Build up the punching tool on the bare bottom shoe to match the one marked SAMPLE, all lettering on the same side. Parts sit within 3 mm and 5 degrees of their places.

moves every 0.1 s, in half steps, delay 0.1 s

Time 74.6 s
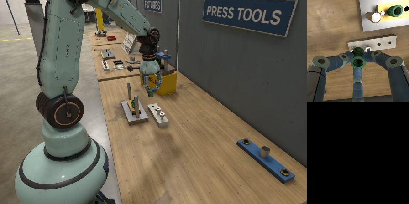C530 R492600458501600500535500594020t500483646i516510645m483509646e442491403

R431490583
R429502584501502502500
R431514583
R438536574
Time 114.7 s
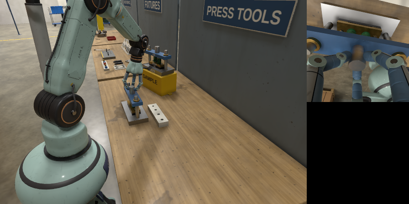C530 R468611484480598493500493400025t500479645i517510646m480509646e446500425

Rt500499500i501500500m499500500
Rt500497500i503501500m498501500
Rt500495500i504502500m496502500
Rt500491500i509505500m493505500
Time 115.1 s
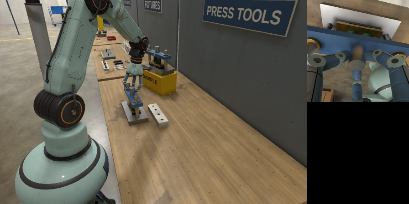C530 R468612484480598493500493400030t500476646i519511646m478511647e447500425

Ri508505500m495505500
Rt500496500i506504500
hold
hold
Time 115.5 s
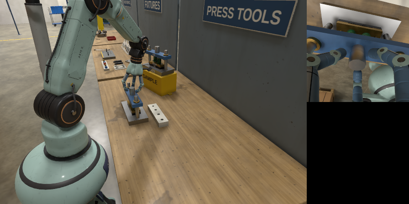C530 R468612484480598493500493400046t500468646i527515646m473515647e446500425

R500486500
R500470500t500493500i506503500m494503500
R499452498t500481500i516509500m484509500
R499440498t500470500i526515500m474515500
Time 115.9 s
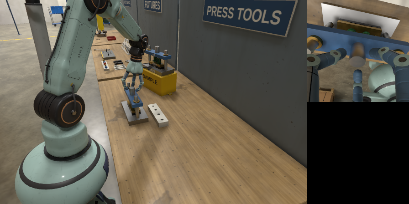C530 R468609484480598493500493400049t500467646i528516646m472516647e446499424

R497426492t500463500i532518500m468519500
R492416484t500467500i528516500m472516500
R482420464i521512499m479512499
R474436446t500491500
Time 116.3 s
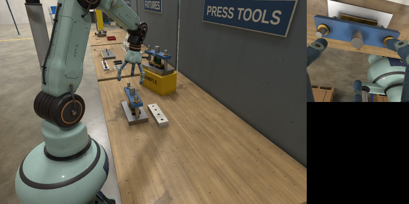C530 R467593482481598494500493400125t500428647i560534647m440535648e441495416

R469450439t500497500
R470462441
R476476454
R486484469
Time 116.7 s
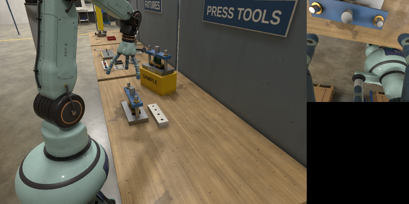C530 R461582470481598494500494400142t500418647i572541646m429541647e434489402

R493492485
hold
hold
hold
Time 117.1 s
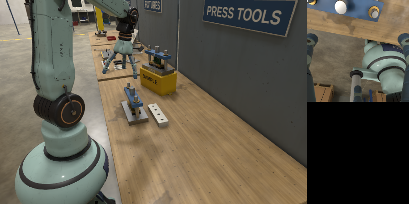C530 R459579465480598494500493400142t500418647i572541646m429541647e431488398

hold
hold
hold
hold
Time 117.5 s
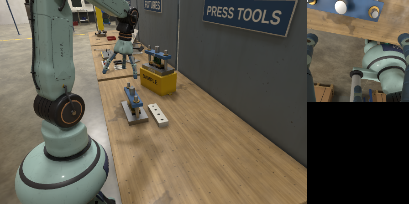C530 R459579466480598493500493400142t500418647i572541646m429541647e431488398

hold
hold
hold
hold
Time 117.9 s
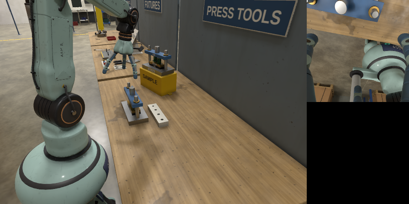C530 R459579466480598493500493400142t500418647i572541646m429541647e431488398

done
